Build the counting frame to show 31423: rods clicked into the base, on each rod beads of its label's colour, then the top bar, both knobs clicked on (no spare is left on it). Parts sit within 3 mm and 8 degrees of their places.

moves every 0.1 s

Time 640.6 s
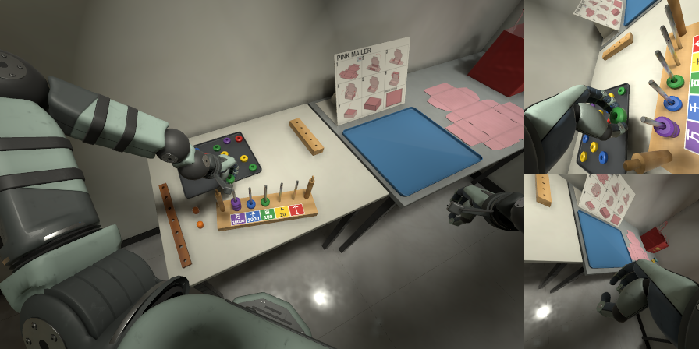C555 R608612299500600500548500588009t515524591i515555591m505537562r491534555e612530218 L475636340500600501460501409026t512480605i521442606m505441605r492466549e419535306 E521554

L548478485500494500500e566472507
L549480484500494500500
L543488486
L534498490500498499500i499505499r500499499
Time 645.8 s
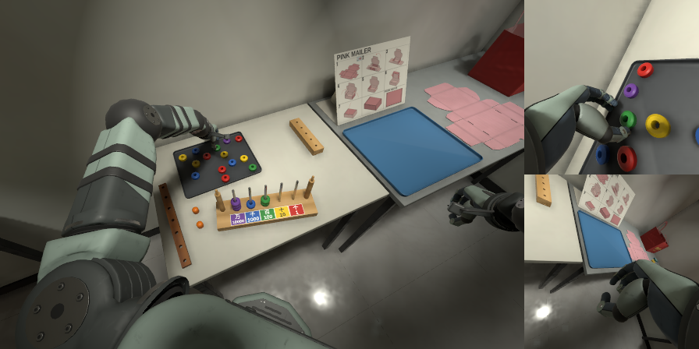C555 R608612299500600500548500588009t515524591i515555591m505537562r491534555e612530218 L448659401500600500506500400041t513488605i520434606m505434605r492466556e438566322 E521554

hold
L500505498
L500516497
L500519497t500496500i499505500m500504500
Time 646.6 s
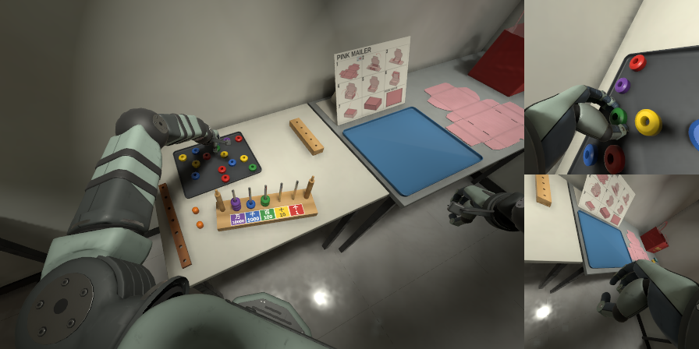C555 R608612299500600500548500588009t515524591i515555591m505537562r491534555e612530218 L448666400500600500506500400029t513482605i520442606m505440605r492466556e439571322 E521554

Lt500495500i500507500m500505500
Lt500498500i500503499m500501500
Lt501493499i499504499m500502499r500500499
Lt501490497i499505498m500503498r500500497
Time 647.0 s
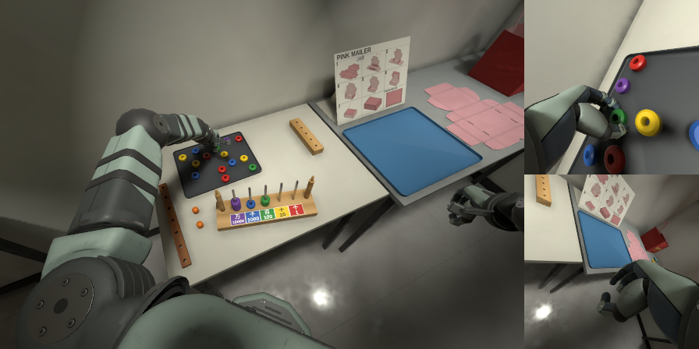C555 R608612299500600500548500588009t515524591i515555591m505537562r491534555e612530218 L448666400500600500506500400027t512482605i520445606m505442606r492466555e439572322 E521554

L499500498
Lt501489498i499507498m500505499r500500498
L499499498t501490498r500500498
L500499498r500500498
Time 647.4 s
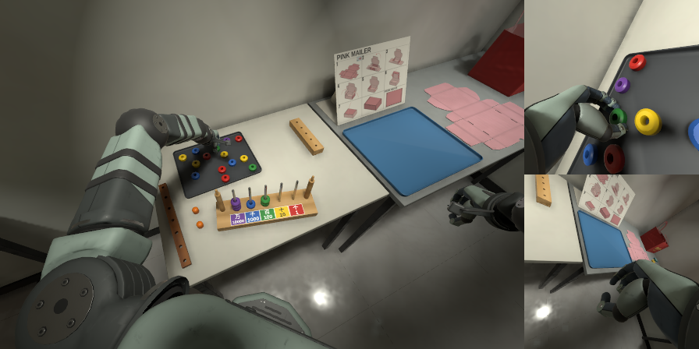C555 R608612299500600500548500588009t515524591i515555591m505537562r491534555e612530218 L448666400500600500506500400025t513481604i520445606m505442605r492466552e439572322 E521554

hold
L500497499r500500498
L502488497
L504478493
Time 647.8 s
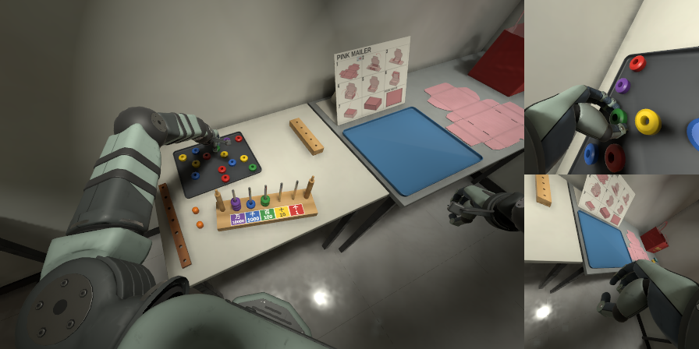C555 R608612299500600500548500588009t515524591i515555591m505537562r491534555e612530218 L449665400500600500506500400025t513482604i520445606m505442606r492466550e439569322 E521554

L513472481500502500500r500499498
L522472469500504500500e491464494
L527473462500505500500e491465492
L529474460500507500500e493468491
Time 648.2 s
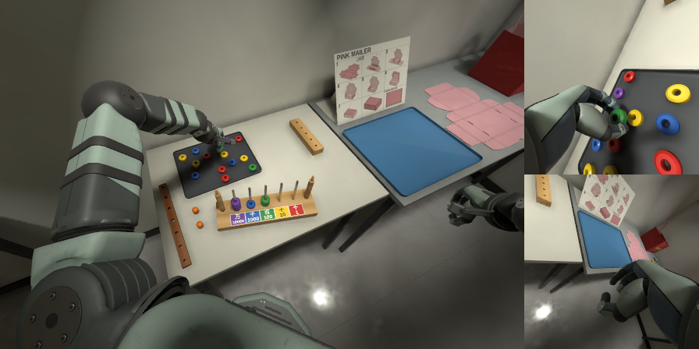C555 R608612299500600500548500588009t515524591i515555591m505537562r491534555e612530218 L457653389500600501501501400025t513482604i520445606m505443606r492465548e435554319 E521554

L530475459500508500500e497470491
L530477458499509501500e500474491
L532478457499509500500
L532478457500510500500
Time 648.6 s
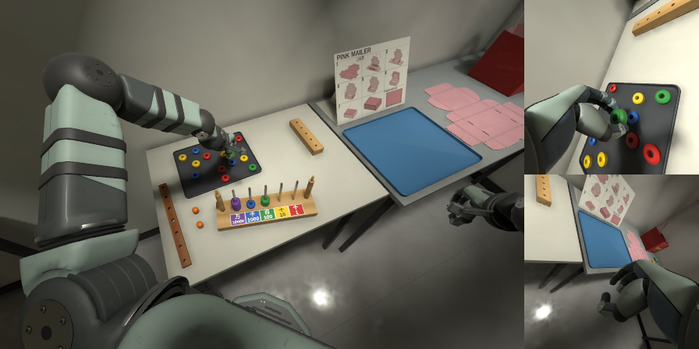C555 R608612299500600500548500588009t515524591i515555591m505537562r491534555e612530218 L471643371500600501488501401025t513482604i520445606m505443606r492465548e433542315 E521554

L531479457500510500500
L531480458499509500500
L532481457499508500500
L531482457500508500500
